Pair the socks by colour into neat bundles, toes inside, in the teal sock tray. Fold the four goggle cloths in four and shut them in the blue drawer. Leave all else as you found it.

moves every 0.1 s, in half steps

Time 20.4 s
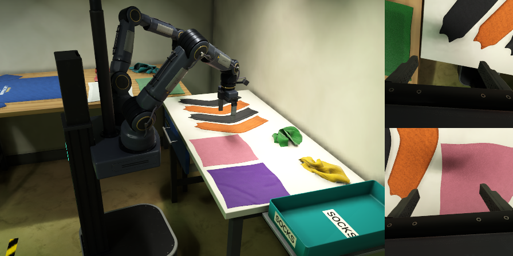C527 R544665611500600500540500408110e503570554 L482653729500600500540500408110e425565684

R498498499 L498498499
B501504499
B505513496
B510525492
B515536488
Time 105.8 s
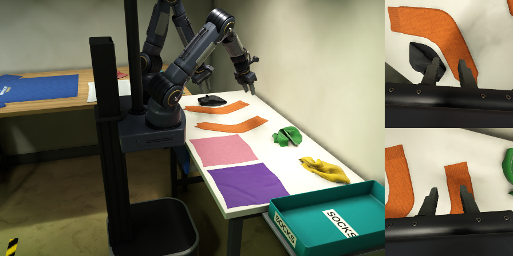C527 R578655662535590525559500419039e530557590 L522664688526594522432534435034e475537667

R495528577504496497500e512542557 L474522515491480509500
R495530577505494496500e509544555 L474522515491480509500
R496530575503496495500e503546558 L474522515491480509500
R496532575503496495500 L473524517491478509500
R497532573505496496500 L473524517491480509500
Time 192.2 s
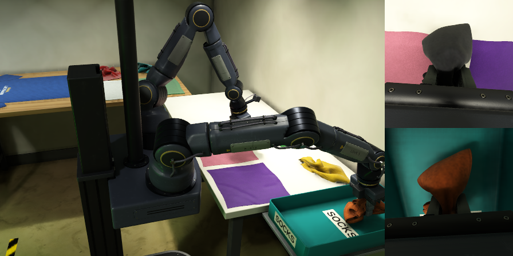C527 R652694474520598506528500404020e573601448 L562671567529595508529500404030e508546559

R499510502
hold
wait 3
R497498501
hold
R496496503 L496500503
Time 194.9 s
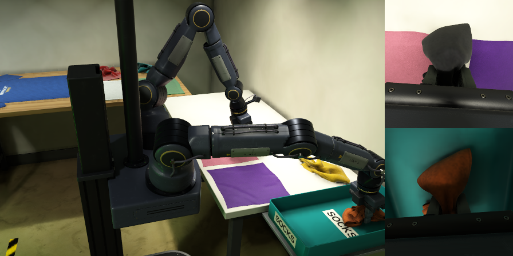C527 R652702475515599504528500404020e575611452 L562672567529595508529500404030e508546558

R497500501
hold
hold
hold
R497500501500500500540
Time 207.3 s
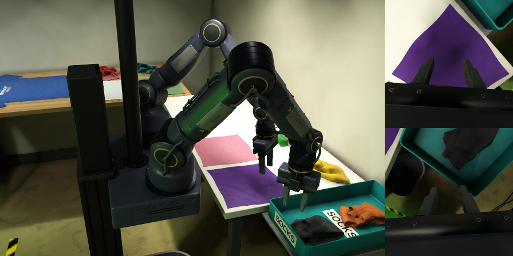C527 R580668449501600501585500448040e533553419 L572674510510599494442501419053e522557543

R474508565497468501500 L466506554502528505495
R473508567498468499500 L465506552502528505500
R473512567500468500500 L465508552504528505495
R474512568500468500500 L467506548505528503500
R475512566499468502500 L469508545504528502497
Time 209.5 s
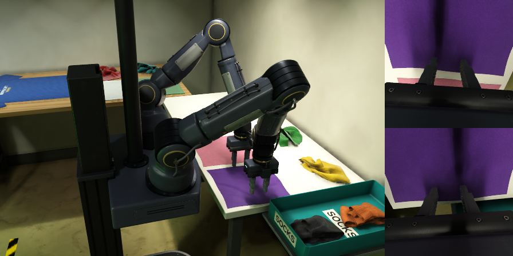C527 R564689496500600500597500525040e560569447 L552689539500600500403500475040e525561562

hold
hold
R497504501 L498502499
R497508501 L498506499
R497512501 L497512501
R497516501 L497516501
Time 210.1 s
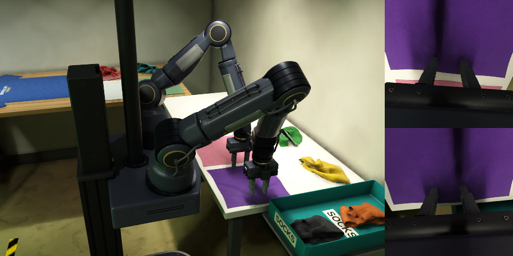C527 R563691496500600500597500525040e561571448 L552691539500600500403500475040e526562562

R497518501 L498518499
R498518499 L498518499
R498514499 L497514501
R499508502 L497510501
R497504501
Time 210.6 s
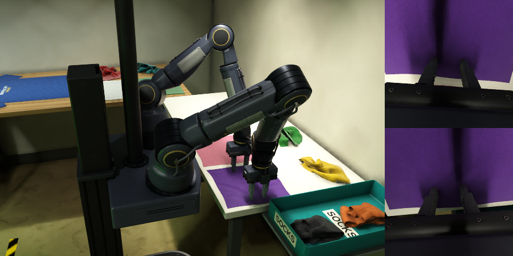C527 R563695496500600500597500525040e563573450 L552695539500600500403500475040e528564560

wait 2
R498502499500500500490 L498502499500500500490
R498502499500500500490 L498502499500500500490
R498502499500500500490 L497502501500500500490
hold
L497502501500500500490
L497502501500500500496
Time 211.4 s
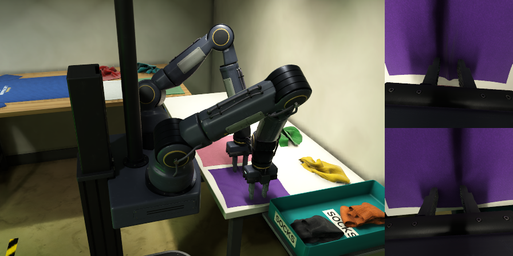C527 R563695496500600500597500525040e563573449 L552695539500600500403500475030e528564560

hold
R498502499500500500490
hold
hold
hold
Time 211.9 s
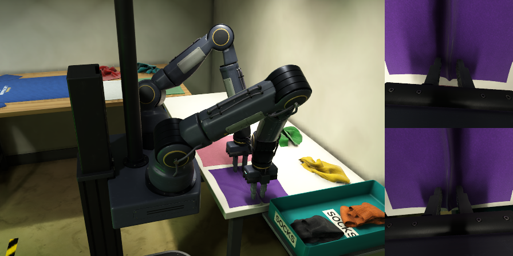C527 R563695496500600500597500525025e563573449 L552695539500600500403500475026e528564560

hold
R497502501500500500490 L498502499500500500490
R497502501500500500490 L498502499500500500490
R498502499500500500497 L497502501500500500490
L497502501500500500490
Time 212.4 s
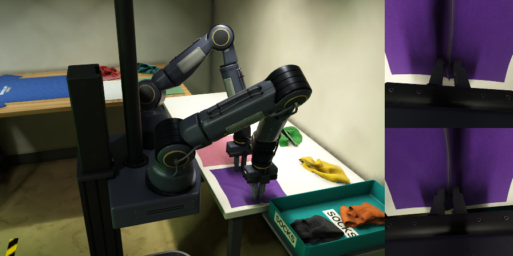C527 R563695496500600500597500525012e563573449 L552695539500600500403500475017e528565560

hold
hold
hold
hold
R498502499500500500494 L497502501500500500493
R498502499500500500494 L497502501500500500493
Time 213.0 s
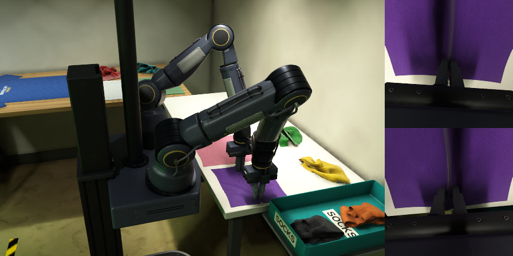C527 R563695496500600500597500525012e563573449 L552695539500600500403500475003e528565560

R498502499500500500494 L497502501500498500495
R498502499498500499495
hold
hold
hold
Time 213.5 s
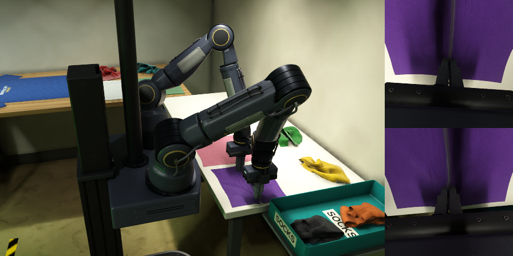C527 R563695496500600500597500525002e563573450 L552695539500600500403500474002e528564559

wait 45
R498492499 L496492500
R496480500 L496480500
R494466499 L494466499
R494456499 L494456499
R495452497 L494452499
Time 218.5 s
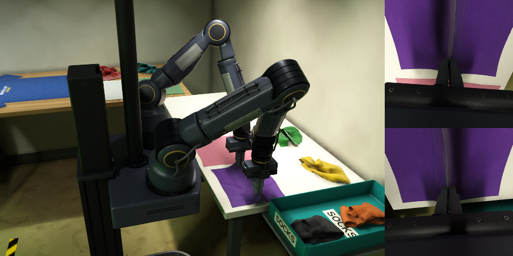C527 R563689496500600500597500525002e560568447 L552689539500600500403500474002e524560562

R496452500 L494452499
R494452499 L494452499
R494452499 L496452500
R494452499 L496452500
R494452499e478480474 L494454499
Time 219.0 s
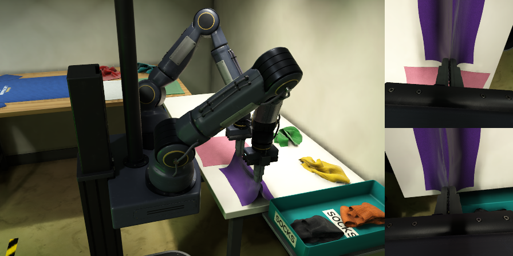C527 R562675495500600500597500525002e552560442 L551675539500600500403500474002e515552566

R496452500e478482477 L494454499
R496454500 L495454497
R496462500 L496462500
R496474500 L496474500
R498486499 L498486499
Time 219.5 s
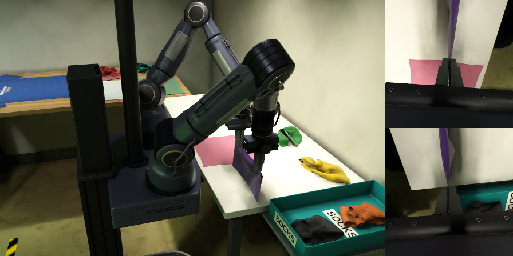C527 R561665495500600500597500525002e546555437 L550665539500600500403500474002e507547568

hold
hold
hold
hold
hold
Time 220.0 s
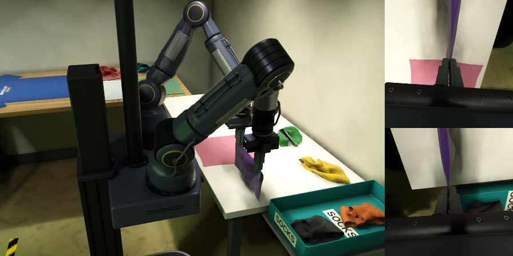C527 R561664495500600500597500525002e546555437 L550664538500600500403500474002e507547568

L497498501
hold
hold
hold
hold
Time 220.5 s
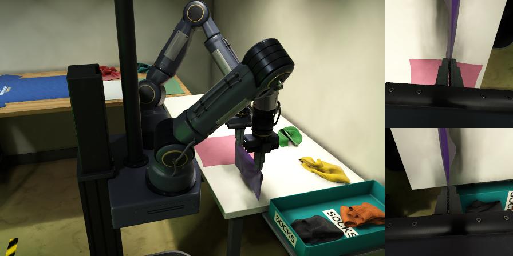C527 R561664495500600500597500525002e546555437 L550664539500600500403500474002e507547568

hold
hold
hold
hold
R507506504499500506500 L507508504499500506500
R518516505498500512500 L518516505498500512500
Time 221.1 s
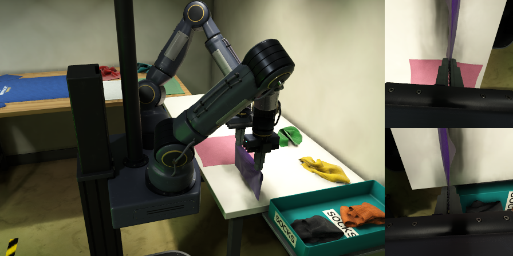C527 R562665495499600499597502525002e547556437 L550665539498600500403498474002e508548569

R529526509495500518500 L532526508496500516500
R538532509494500519500 L538532509494500519500
R540534510495502522500 L539534512493500521500
R540534510495502522500 L539532512493500521500
R542534511496500520500 L542534511496500520500
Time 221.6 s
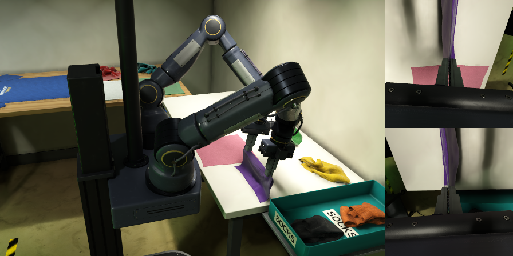C527 R572673498479598495595522524002e561571442 L561673542479598494406479475002e523562572

R542534511494498519500 L542536511496500520500
R540534510494500519500 L540536510494500519500
R537536511495500518500 L540536510495500518500
R538536509495500518500 L539536512495500518500
R540538510495500518500 L538536509495500518500
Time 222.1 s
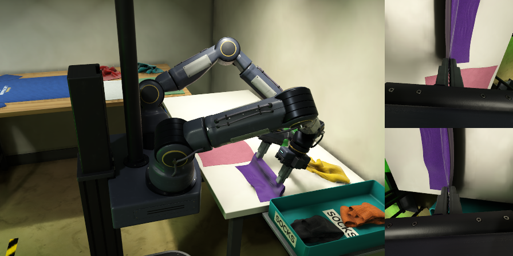C527 R584683501461591490588541523002e570589451 L573684545461592490411460477002e536582572

R539538512495500518500 L540538510497500519500
R537536511495500518500 L537538511497500519500
R530530507497500514500 L529532509497500514500
R519520506498500508500 L519520506498500508500
R508510502 L510508503498500504500
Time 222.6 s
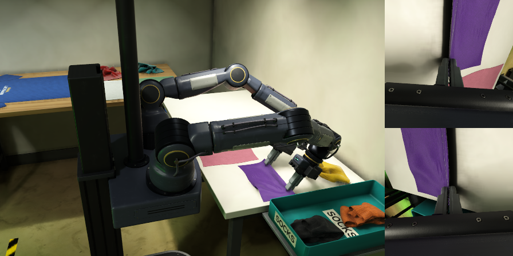C527 R593692504448584487581554521002e574607462 L582692547448584487419446478002e544605567

L502502501
hold
hold
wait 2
R500498500
hold
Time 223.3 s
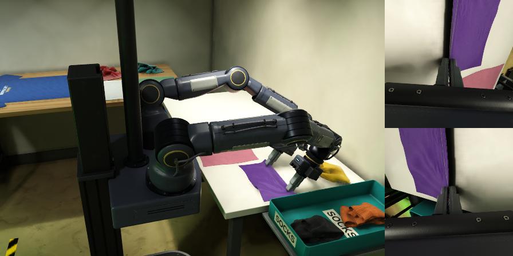C527 R594693504448584486581554521002e574607463 L582693547448584486419446479002e545606566

hold
R498498499
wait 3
R502496501500500500514 L502496501500500500514
R506494501 L504496502
L502496501
hold
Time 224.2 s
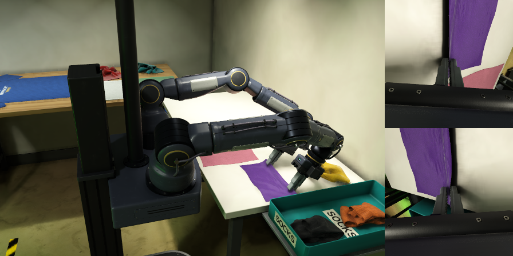C527 R595692504448584486581554521013e574608463 L583693547448584486419446479009e545607566

hold
hold
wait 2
R502498501501500498500 L504498502501500498500
R507496504500500496500 L508498502503500495500
R513494505503500490500 L513494505503500490500
